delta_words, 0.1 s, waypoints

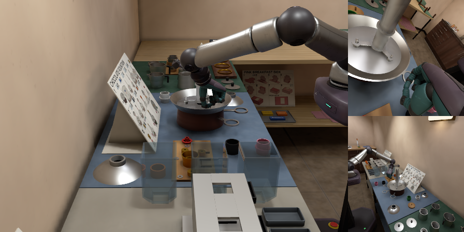R 126 515 1287, 0 100 0, 73 0 69, 0, tips 18 40 106, 20 51 108, 7 43 71, -10 40 64, -21 40 57. Base. Camera 642, 0 39 92, 100 1 0

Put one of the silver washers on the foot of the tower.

R left 10 near 5 cw 6 open 2t500492501i499511500m500500501r500500501l500500501 B501501500
